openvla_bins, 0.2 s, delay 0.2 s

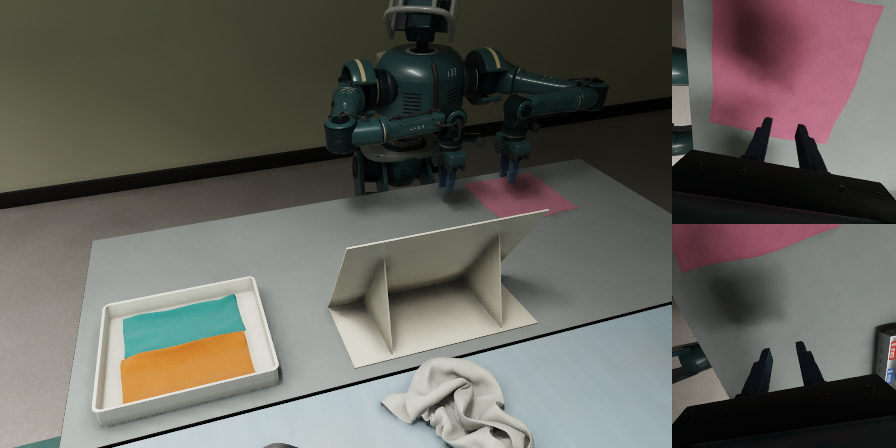R 314 -108 1525, 2 85 53, 29 50 -81, 33. L 506 -142 1570, 3 85 52, 29 49 -82, 33. Base. Camera 807, -2 -85 -53

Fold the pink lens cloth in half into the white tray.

128 128 128 128 128 128 77 128 128 128 128 128 128 77 126 147 128
